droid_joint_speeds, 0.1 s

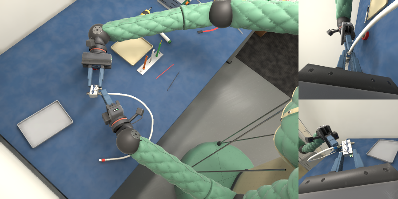R joints 55 8 -72 55 137 -76 85, 782 218 134, -53 83 -17, 85 52 -8, 29. L joints -5 3 8 114 61 -44 38, 724 238 149, 86 -49 -14, -13 5 -99, 14. Torso joints 845. Camera 457 593 1112, 11 -41 -90, -83 -54 14

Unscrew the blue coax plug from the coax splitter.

[0.00, 0.00, 0.00, 0.00, 0.00, 0.00, 0.00, 1.00, 0.00, 0.00, 0.00, 0.00, 0.00, 0.00, 0.00, 0.81, 0.000]
